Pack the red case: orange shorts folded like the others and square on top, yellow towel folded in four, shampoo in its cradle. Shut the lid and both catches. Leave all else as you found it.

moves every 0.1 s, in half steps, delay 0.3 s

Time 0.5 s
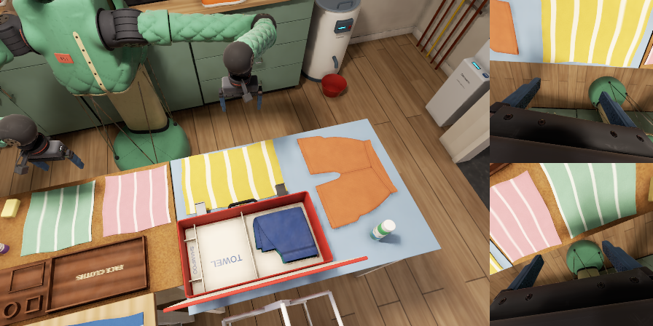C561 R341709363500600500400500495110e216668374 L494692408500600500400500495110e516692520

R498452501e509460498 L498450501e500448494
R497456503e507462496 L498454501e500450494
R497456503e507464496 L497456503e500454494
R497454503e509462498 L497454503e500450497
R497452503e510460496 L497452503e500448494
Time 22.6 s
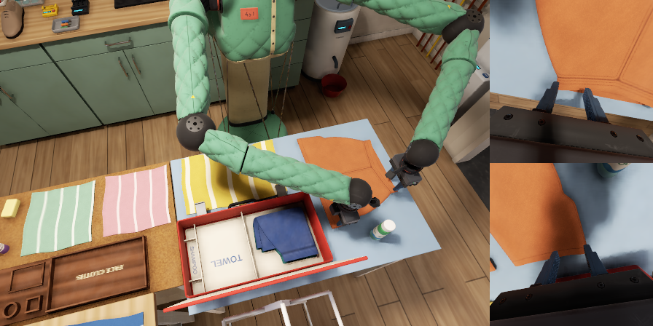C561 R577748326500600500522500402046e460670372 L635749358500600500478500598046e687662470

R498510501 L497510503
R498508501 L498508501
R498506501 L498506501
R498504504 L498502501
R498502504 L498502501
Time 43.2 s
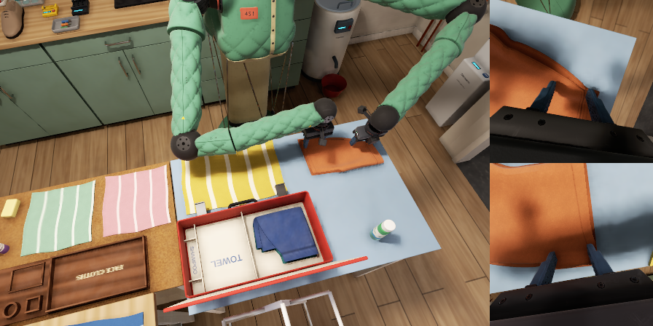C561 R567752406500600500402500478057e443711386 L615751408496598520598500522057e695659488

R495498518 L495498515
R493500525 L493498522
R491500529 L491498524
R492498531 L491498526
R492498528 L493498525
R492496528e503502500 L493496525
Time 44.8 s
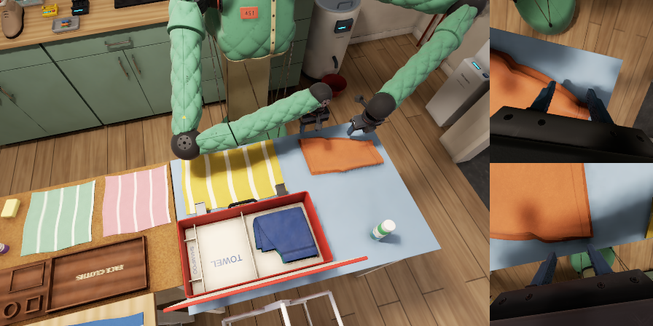C561 R564746420500600499402500478057e444707384 L612745417496598520598500522057e697657495

R504490499497500500503e509496498 L499486459500500500503
R508494493493500498500e511494498 L499488448
R511494491490500498500e514492495 L496490440
R514492488489500496500e516490494 L495490433
R517492486489500496500 L492492433
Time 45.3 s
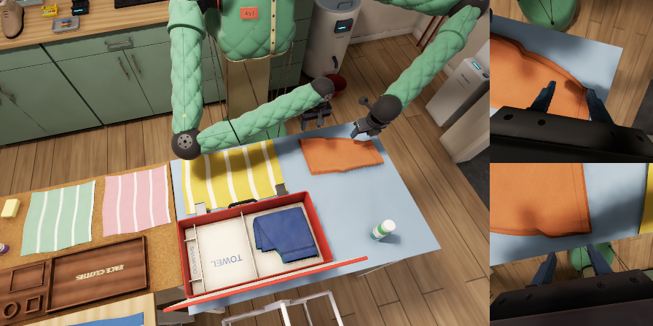C561 R564741421500600499402500478058e446703382 L613740408496598520598500522057e696655489

R517494483487500498500 L490492437
R517494486487500498500 L488494444e474500443
R518496487489500496503 L483494456500500500503
R518496490492500497500 L479496470
R518498490 L476500484
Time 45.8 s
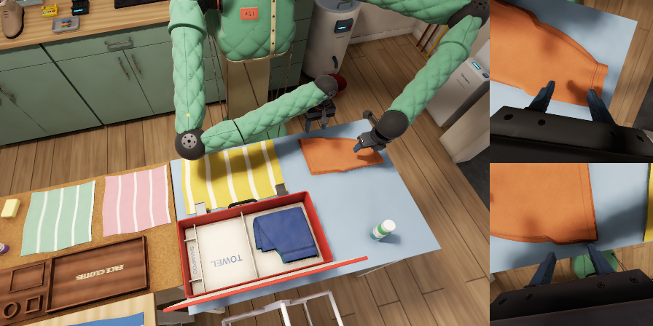C561 R569740417502599489402500478060e450701381 L612738390496598521598500522060e690656476

R521500490496500498500 L472502492
R524506487 L468506496
R525508489497500500500 L463510498
R525510489497500500500 L460512497
R526510490 L462514496
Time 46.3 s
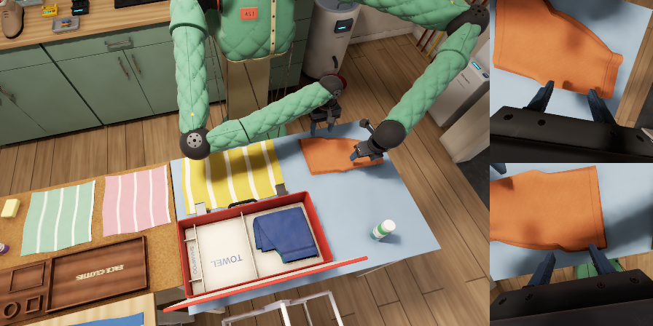C561 R575740413504598482402500478063e455699380 L606739383495598521598500522063e686656467

R526510490499500498500 L462514496
R525510492 L463514498
R519510494499500498500 L470512499e483508475
R514508495 L477510501
R507502499 L486504502
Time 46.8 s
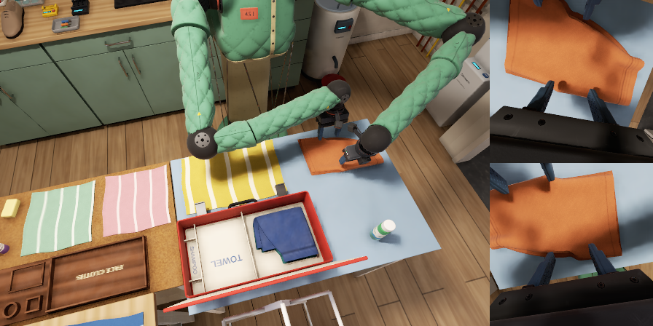C561 R582744410504598481402500478063e461700381 L597743381495598521598500522063e682659460

hold
hold
hold
R497504500 L497502503
R497510500e501502502 L497510503
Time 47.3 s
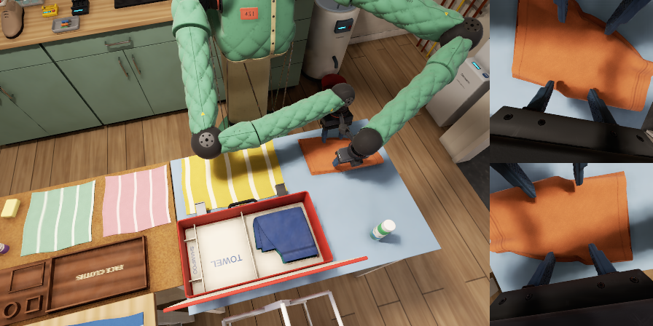C561 R586746408505598480402500478063e464701382 L592746381495598521598500522063e680660457

R498516501e501502502 L497516503
R500516500 L498518501
R498516501 L498516501
R497512500 L496512501
R497510500 L496510501
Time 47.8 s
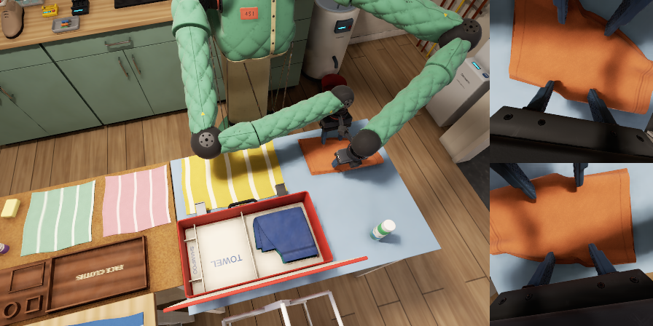C561 R586749408505598480402500478063e463701382 L592749381495598521598500522063e680661457

R498508501 L498508501
R498506501 L498506501499500498497
R498504501 L498504501499500498496
R498504501 L497502503500500500509
R498502501500500500497 L497500503
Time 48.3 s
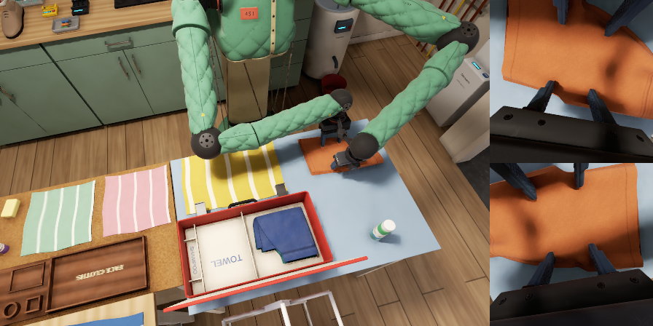C561 R586753408505598480402500478063e463703383 L592753381496598521598500522063e679663457

L498500501
hold
hold
hold
hold
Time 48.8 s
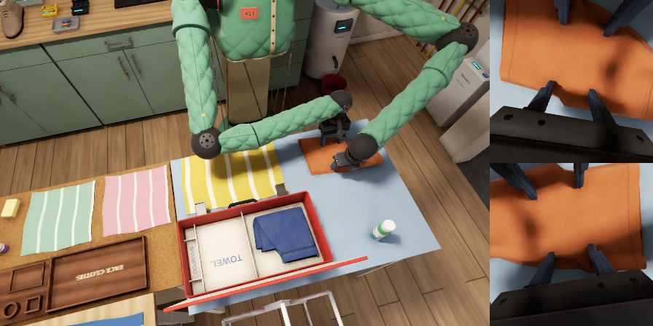C561 R586754408504598480402500478060e463703383 L592754381496598520598500522062e679664457

hold
R497500503499500498503
R497502503 L498500501
hold
R498500501500500500497
R498500501500500500495 L498498501500500500496
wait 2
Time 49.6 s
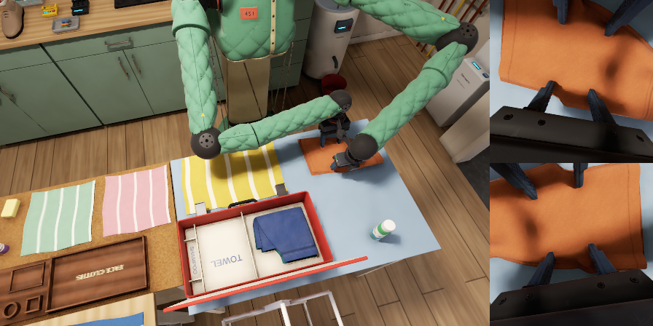C561 R586754408505598480402500478063e463704383 L592754381496598520598500522062e679664457

hold
L496498501499500498497
hold
hold
R498500501500500500496 L498498501500500500497
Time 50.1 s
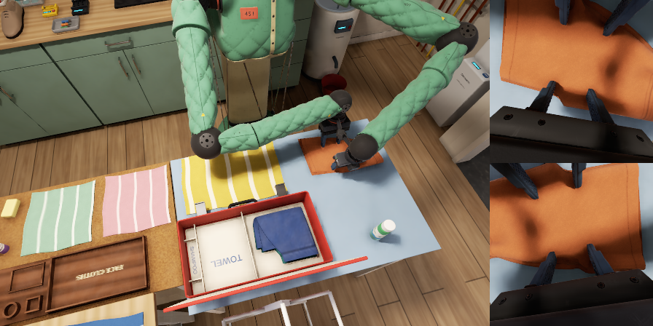C561 R586754408505598480402500478058e463704383 L592754381496598520598500522055e679664457

hold
hold
R497500500500500500497
hold
hold
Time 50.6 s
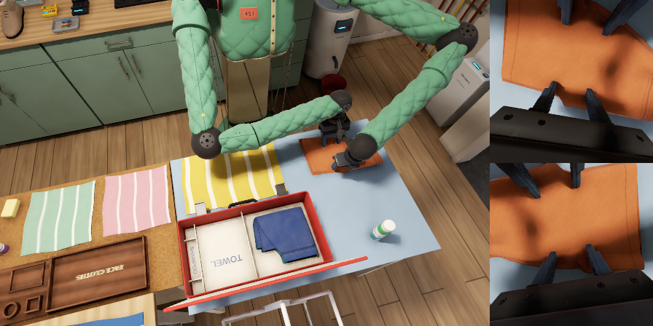C561 R586754408505598480402500478054e463703383 L592754381496598520598499522053e679664456

R497500503500500500497 L498498501500500500497
hold
hold
R498500501
hold
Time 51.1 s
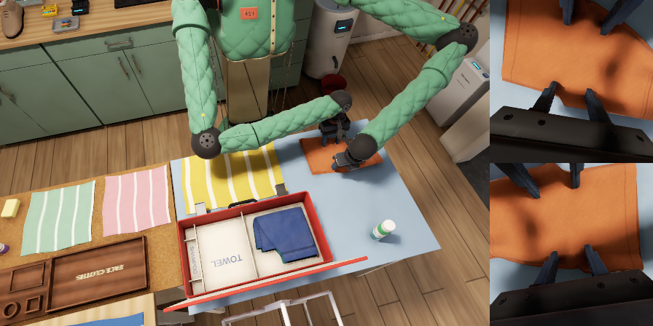C561 R586754408504598480402500478048e463703383 L592754381496598520598500522053e679664456

L497498503500500500497
hold
hold
R498500501500500500497 L498500501500500500497
hold
R497500503500500500497
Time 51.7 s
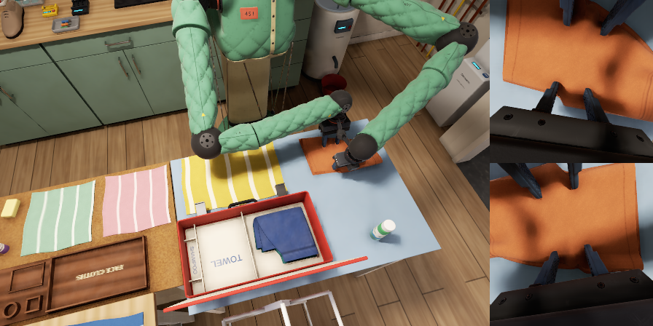C561 R586754408504598480402500478048e463703383 L592754381496598520598500522047e679664457

hold
R498500501499500498497
hold
R498500501500500500500
R498500501500500500497 L498498501500500500496
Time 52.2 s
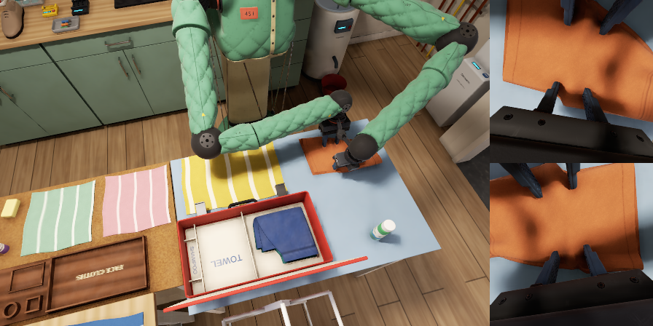C561 R586754408504598480402500478045e463703383 L592754381496598520598500522044e679664457

hold
hold
hold
R497500500500500500496 L496498501500500500496
hold
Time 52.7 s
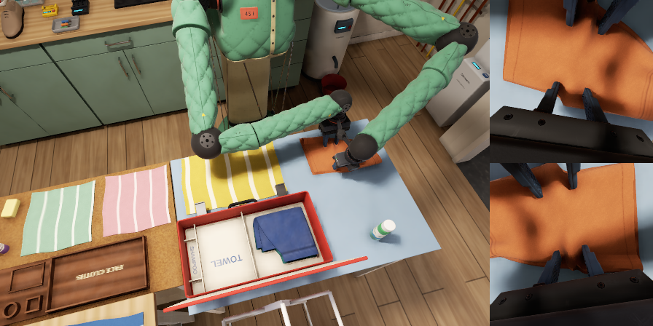C561 R586754408505598480402500478040e463704383 L592754381496598521598500522040e679664457

L497500503500500500497
hold
L498498501
hold
hold
